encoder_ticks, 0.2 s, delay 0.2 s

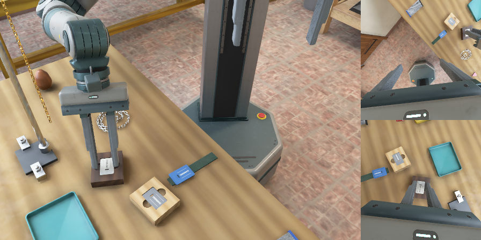R joints 42 49 -33 99 52 -87 22, 690 -401 45, 40 4 -91, 11 -99 0, 32. L joints 104 6 -86 82 103 -97 77, 599 -63 290, 0 0 -100, 0 -100 0, 128. Torso joints 738. Camera 1134 -248 616, -70 2 -71, 2 100 0
2522,2602,1670,3178,2640,1061,2303,32,3235,2121,1067,2976,3223,941,2919,128,738

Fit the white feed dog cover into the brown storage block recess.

2587,2603,1679,3187,2674,991,2307,80,3235,2121,1067,2977,3223,941,2919,128,738
